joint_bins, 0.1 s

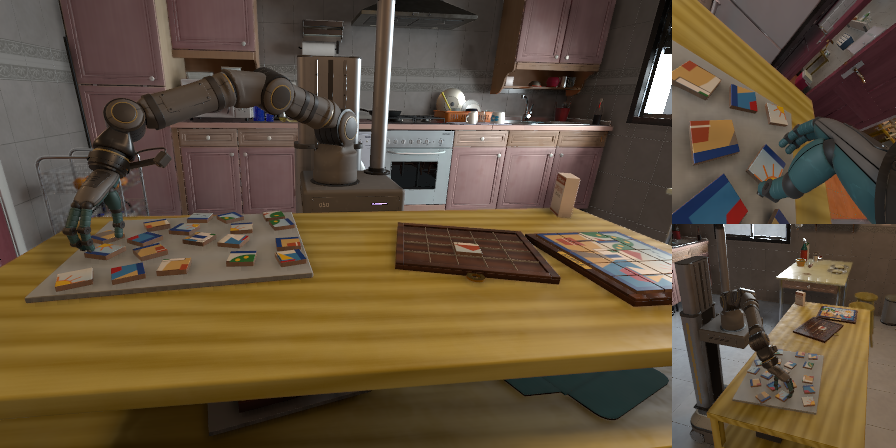R joints 43 62 -20 47 49 46 -53, 510 -455 859, 1 0 -100, 94 -35 1, 50, tips 13 8 105, 18 71 106, 3 71 105. Torso joints 489. Base. Camera 1129 -132 1095, -94 12 -33, 12 99 2

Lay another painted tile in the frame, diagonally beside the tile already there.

128 129 129 130 129 125 125 162 128 128 128 128 128 128 128 128 128 128 128 128 128
